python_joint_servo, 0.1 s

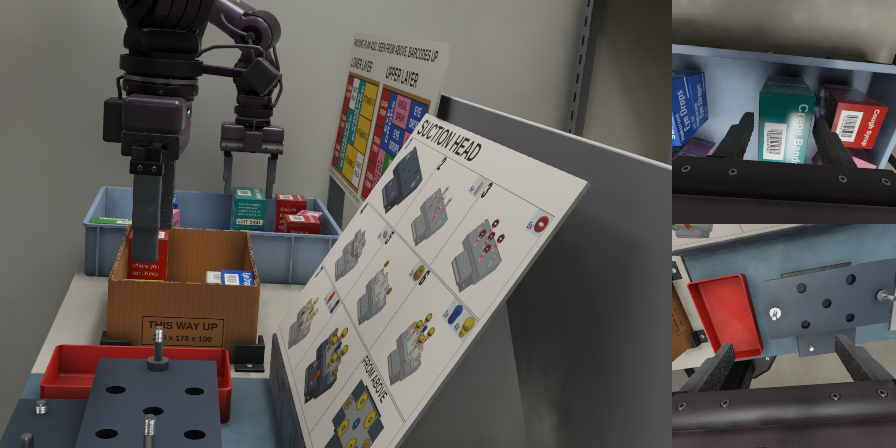R joints 109 73 -117 113 -80 2 129, 408 -347 221, 0 0 -100, 0 -100 0, 110. L joints 92 62 -122 74 -60 9 19, 487 474 105, 0 1 -100, 100 8 0, 64. Torso joints 829. Base. Camera 491 -1118 409, 10 97 -22, 99 -8 9
right.servo_j([1.908, 1.275, -2.046, 1.980, -1.392, 0.028, 2.256])
right.gripper.move(0.110)
left.servo_j([1.605, 1.074, -2.135, 1.284, -1.055, 0.151, 0.325])
left.gripper.move(0.064)
torso.move(0.829)
base.move(0.000, 0.000, 0.000)

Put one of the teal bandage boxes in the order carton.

left.servo_j([1.605, 1.072, -2.135, 1.281, -1.056, 0.153, 0.324])
left.gripper.move(0.046)
